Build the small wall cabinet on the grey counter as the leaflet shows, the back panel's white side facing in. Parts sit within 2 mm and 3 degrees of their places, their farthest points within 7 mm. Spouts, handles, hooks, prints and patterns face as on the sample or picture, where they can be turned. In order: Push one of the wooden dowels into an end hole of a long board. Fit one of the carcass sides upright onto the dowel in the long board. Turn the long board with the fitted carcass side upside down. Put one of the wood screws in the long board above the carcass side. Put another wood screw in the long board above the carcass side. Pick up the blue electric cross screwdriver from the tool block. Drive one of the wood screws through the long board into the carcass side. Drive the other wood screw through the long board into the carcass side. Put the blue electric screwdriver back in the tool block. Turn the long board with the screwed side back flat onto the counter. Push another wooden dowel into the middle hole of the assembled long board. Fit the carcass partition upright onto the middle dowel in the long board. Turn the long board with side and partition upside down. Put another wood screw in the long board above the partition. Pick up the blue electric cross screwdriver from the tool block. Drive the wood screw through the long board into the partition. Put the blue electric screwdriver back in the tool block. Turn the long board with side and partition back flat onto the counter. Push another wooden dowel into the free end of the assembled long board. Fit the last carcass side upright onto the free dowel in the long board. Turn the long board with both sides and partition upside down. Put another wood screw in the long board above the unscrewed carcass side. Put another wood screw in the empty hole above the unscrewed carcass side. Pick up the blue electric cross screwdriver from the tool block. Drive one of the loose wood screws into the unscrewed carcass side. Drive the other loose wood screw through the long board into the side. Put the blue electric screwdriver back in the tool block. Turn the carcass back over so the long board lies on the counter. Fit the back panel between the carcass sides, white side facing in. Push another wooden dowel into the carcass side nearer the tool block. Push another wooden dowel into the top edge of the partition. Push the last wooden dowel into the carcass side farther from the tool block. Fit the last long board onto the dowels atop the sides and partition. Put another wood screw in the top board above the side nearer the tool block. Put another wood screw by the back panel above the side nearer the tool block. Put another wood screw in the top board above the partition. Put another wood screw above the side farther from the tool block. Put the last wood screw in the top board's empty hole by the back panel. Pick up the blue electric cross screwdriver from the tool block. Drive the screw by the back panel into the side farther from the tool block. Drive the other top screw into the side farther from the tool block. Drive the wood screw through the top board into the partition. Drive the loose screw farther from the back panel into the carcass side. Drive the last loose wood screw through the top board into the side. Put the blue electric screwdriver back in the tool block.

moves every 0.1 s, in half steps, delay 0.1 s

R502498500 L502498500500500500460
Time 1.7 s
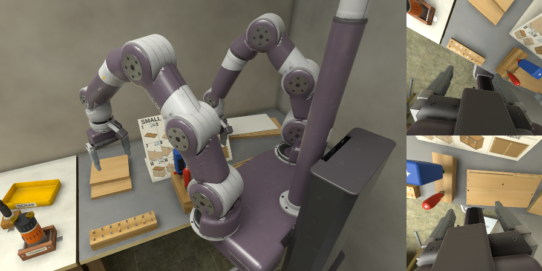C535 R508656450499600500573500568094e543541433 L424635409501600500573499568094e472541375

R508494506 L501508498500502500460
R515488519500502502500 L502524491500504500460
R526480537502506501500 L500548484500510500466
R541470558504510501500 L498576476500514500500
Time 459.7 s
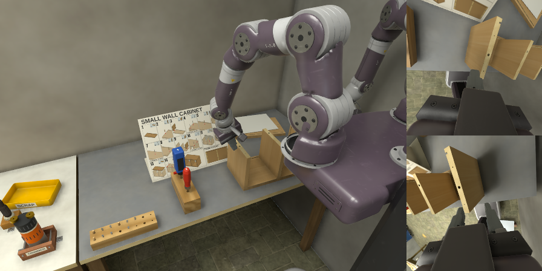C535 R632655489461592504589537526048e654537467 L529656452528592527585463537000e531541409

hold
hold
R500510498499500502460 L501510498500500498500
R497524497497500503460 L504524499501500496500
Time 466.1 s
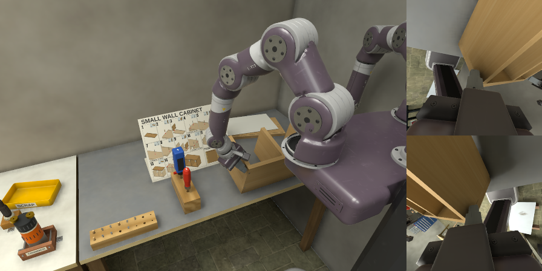C535 R624674478451584477585552506000e652558477 L538675440551584519565448556000e522561412

R483506513502500501500 L503508520
R485506506502500501500 L505506513
hold
hold
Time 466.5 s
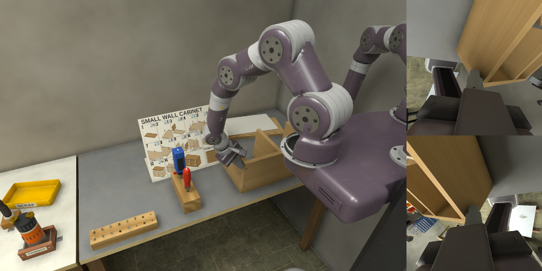C535 R621674484450584479585552508000e651559478 L536675446550584520565448555000e522562414

hold
R494506491 L510506498
R494506500 L505504503
R493504506 L500504506
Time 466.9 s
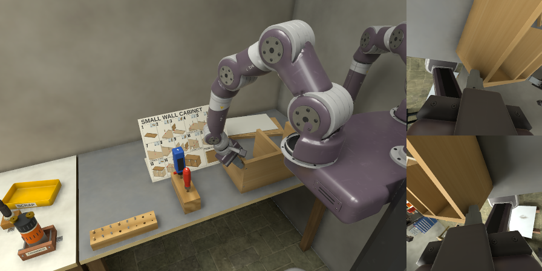C535 R621674484450584479585552508000e651559478 L536675446550584521565448555000e522562414

R498504509 L493504506500500500500
R504506507504498501500 L488506501502500501500
R510512508511492503500 L484510502507498502500
R513526501525480508500 L486522501514498505500
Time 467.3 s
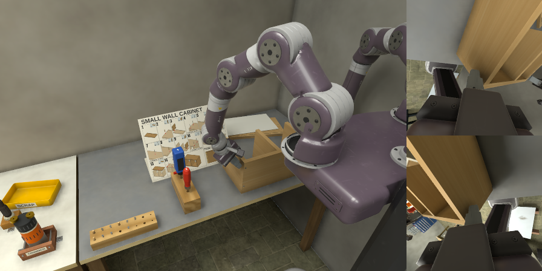C535 R622675486450584480584553510000e651560478 L534676447550584521565447554000e521563415

R510540491540466513500 L492536500519500510500
R508548483550460516500 L498544500523500511500
R508548482551460516500 L499544502525500510500
R506542484545464513500 L499538502521500509500
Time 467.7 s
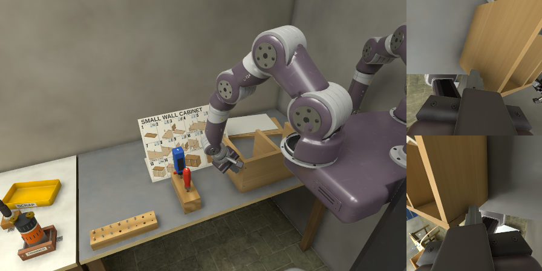C535 R624684485445583492572552546000e654568475 L532684448545582534568443546000e521570411

R503530489535472510500 L499528502517500508500
R500516494520486505500 L500516500
R501506496507496502500
R501500498 L500500498502498501500
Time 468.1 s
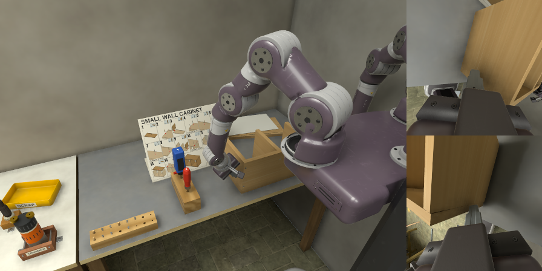C535 R624690483441581500560544567000e658576470 L532690449542581541571442541000e523578408

hold
L500498498500500500500
hold
hold
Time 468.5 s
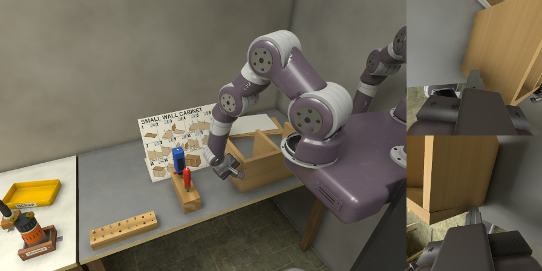C535 R625690483441580500560544567000e658576470 L532690449541581542571442541000e523578407

hold
R499498494 L506498499
R498498490 L510498498
R495500487 L512498499
R490500486 L515498500
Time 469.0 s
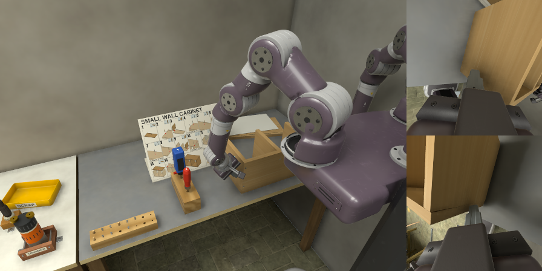C535 R624690482441581500560544567000e658576470 L533690449542581542571442541000e524578407

R489498488e489498505 L515498502
R485498489500500500500 L516498504
R483498488 L518498506501502498500
R483498488 L520498505
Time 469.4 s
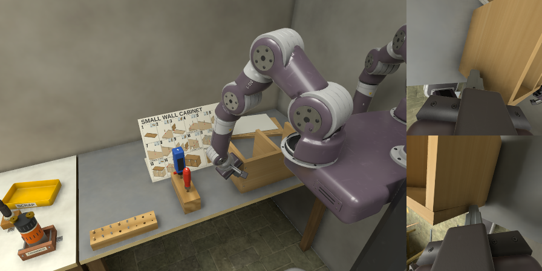C535 R623690481442581502561542567000e656575470 L534690449540581542572443541000e525577408

hold
R484498485
hold
hold
R484492485 L519496501
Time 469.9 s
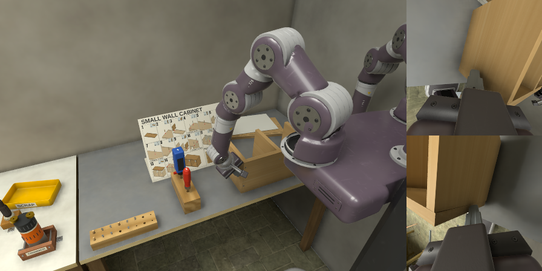C535 R623690481443582502562541566000e655575470 L534689450540582541572444541000e526576408

R484486485 L519490501
R486476485 L518482499
R488466486500496506500 L520476497
R487458489 L518466498
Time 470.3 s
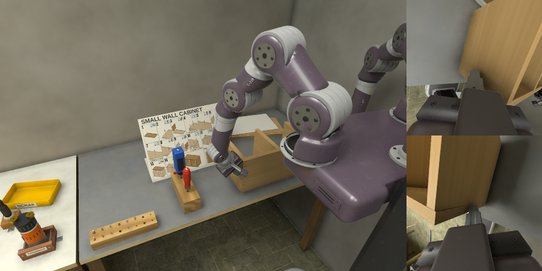C535 R623688481443582502562541566000e655572470 L534688450540582541572444541000e526575408

R487452489 L516458500
R487446489 L515452500
R485440491497498505500 L515446500502500493500
R485438491495498503500 L515442502500500492500
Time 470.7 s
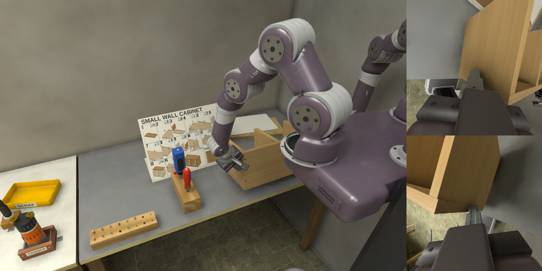C535 R623678481444582502562541567000e655563469 L534680449540582541572444541000e526567407

R487438491490496502500 L515444502496502491500
R487440491484496500500 L516448500489502488500
R485440491477498498500 L516450500482500486500
R486448493474498496500 L516458500477500483500
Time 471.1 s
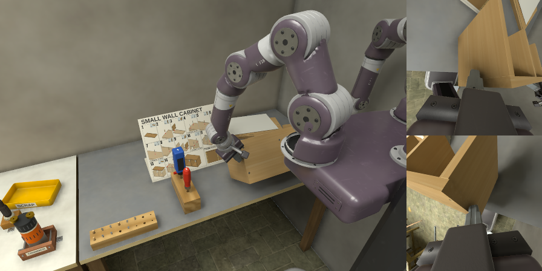C535 R623666481446584497564543564000e654550469 L534668450542583536571445544000e527556408

R487460491474498496500 L516468498477500483500
R489472488479498499500 L514478497482500486500
R491482488486498501500e493498504 L514484499491500490500e487492524
hold
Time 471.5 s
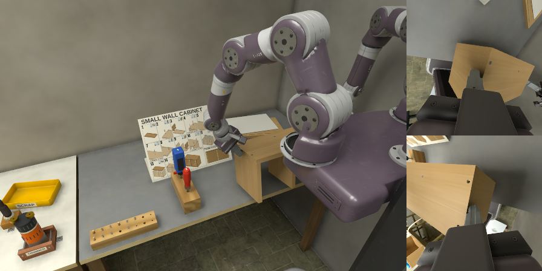C535 R622658481451586483567549556000e651543472 L534662449548585522567448553000e525550413

R489494490 L512494499500498494500
L510494499500498494500
L512494499
hold
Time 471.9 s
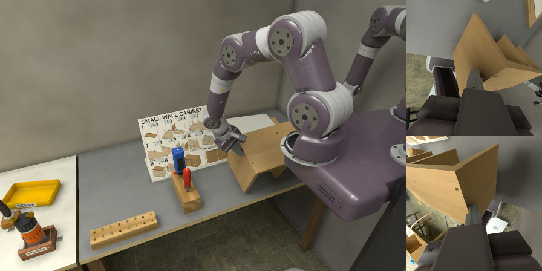C535 R622658481452586481567550555000e650543471 L535661449549585521566449554000e524549414

hold
hold
hold
hold
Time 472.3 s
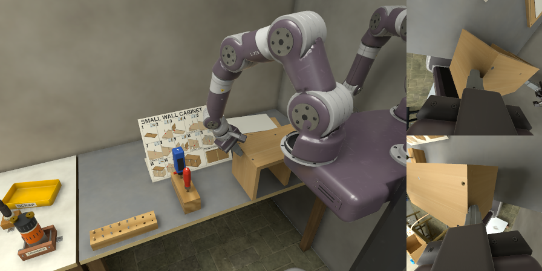C535 R622658481452586481567550555000e650543471 L535662449549585521566448554000e524549414

hold
hold
hold
hold
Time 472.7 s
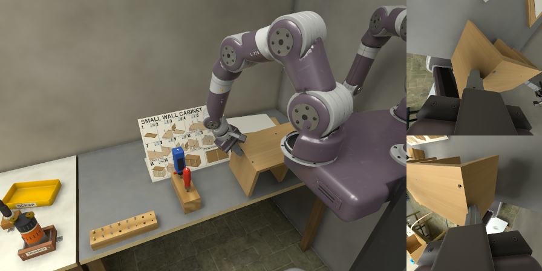C535 R622658481452586481567550555000e650543471 L535662449549585521566448554000e524549414

hold
hold
hold
hold
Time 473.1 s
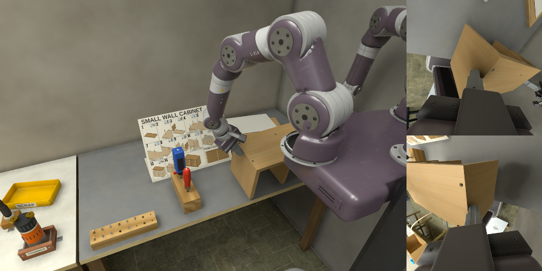C535 R622658481452586481567550555000e650543471 L535662449549585521566448554000e524549414

hold
hold
hold
hold
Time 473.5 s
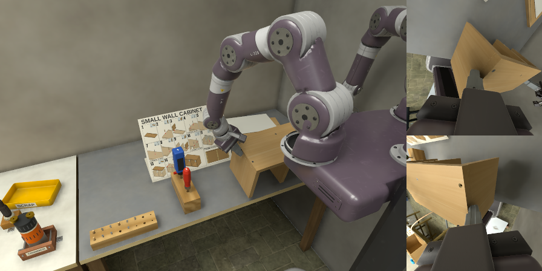C535 R622658481452586481567550555000e650543471 L535662449549585521566448554000e524549414

hold
hold
hold
hold
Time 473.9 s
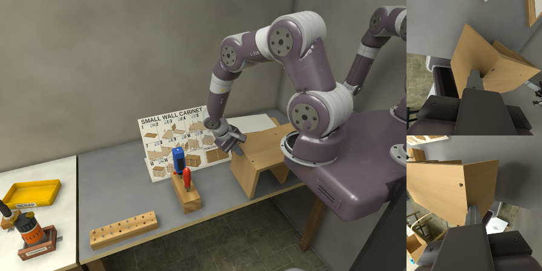C535 R622658481452585481567550555000e650543471 L535662449549585521566448554000e524549414

hold
R492498492 L511496501
R490502494 L509498504
R488508495 L509504504
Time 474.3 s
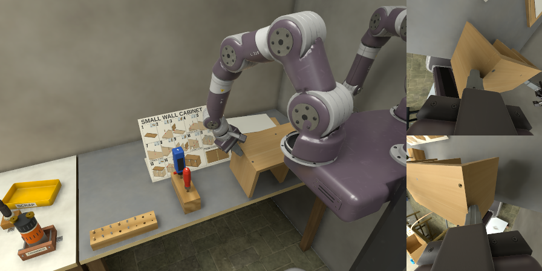C535 R622658481452586481567550555000e650543471 L535662449549585521566448554000e524549415

R489514497 L508506506
R487516497 L508508508501500496500
R486516501500498506500 L505510513
R482514509502498508500 L503508522505498497500
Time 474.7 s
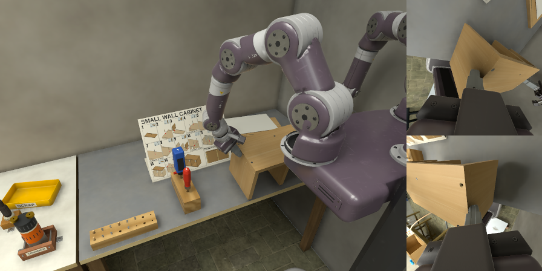C535 R621662483452586481567550555000e650547473 L534664451549585520567449554000e523552416

R478512520504498509500e493526514 L499508529508498498500
R476510527507498511500e492524517 L495506536510500499500
R473510532509498510500 L494506543512500499500
R473508534509498510500 L494506543512498499500
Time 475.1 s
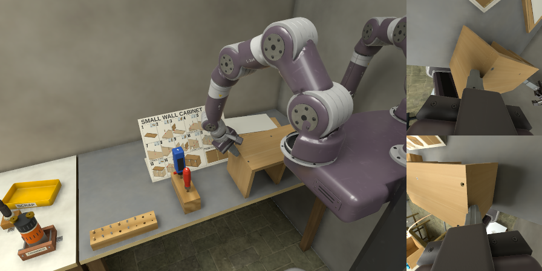C535 R619666488450585484566549557000e649552475 L532668457547585524568448552000e523556418

R475508531508498508500 L493506539510498499500
R477508524506498509500 L496508532510500498500
R480506519504498507500 L499506527507500496500
R485506514 L501506518
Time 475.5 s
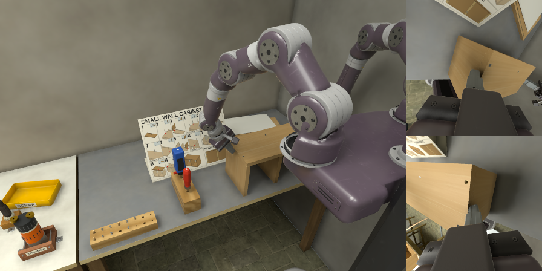C535 R616669497447584490564548560000e648557477 L529670465545584530569446548000e523561420

R485508508501498504500 L503508514
L505508511
hold
R491506498
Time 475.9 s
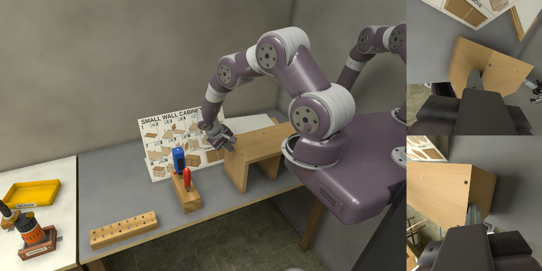C535 R615669499446583491563548561000e647559477 L527670468546583531568445547000e522563421

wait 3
L505508505
R494506500
R496504501 L503506503
R499502502 L499504502
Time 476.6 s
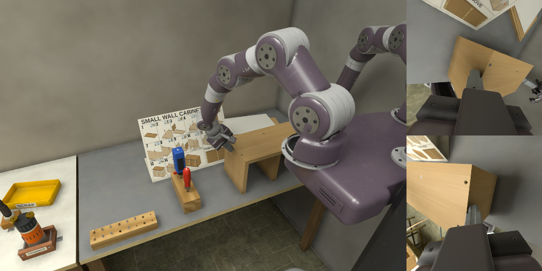C535 R615669499445583491563548561000e648559477 L527670468547583531568444547000e522564421

R503500505 L494502500
R510494506 L489494497
R514486505 L486486495
R513480501 L489482490
